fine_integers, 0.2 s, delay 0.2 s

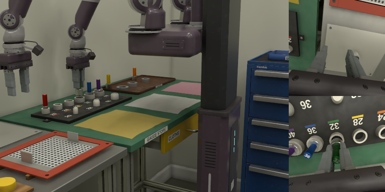R 454 6 924, 1 0 -100, 11 99 0, 17. L 409 412 989, -1 -1 -100, 11 99 -1, 44. Base. Camera -466 1356 1262, 40 -88 -23, -91 -41 -1
45434,576,92369,1680,31304,6,1747,40927,41152,98936,-1728,-31293,158,4422,0,0,0

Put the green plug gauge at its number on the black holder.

45334,571,91892,1677,31309,-19,1,40919,41144,98941,-1728,-31294,134,4422,7,-14,0
